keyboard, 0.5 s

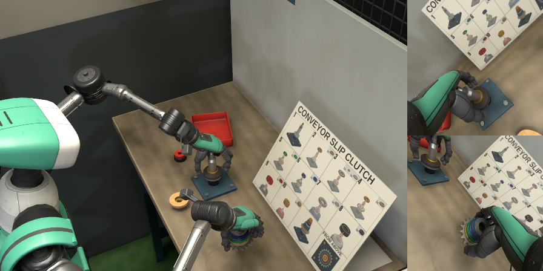R 23 1045 849, 0 100 0, 72 0 69, 70, tips 15 6 125, 21 91 125, 4 91 125, -12 84 122, -28 86 109. L -40 1049 1119, -1 100 0, -97 -1 -24, 67, tips 15 -6 125, 24 -88 125, 6 -88 125, -10 -40 66, -21 -39 60. Base. Camera 1117, -4 63 77, 100 6 0

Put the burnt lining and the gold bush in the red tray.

R> s1 x15 L> a1 f6 x2 thumb 0 -2 0 index 0 4 0 middle 0 3 0
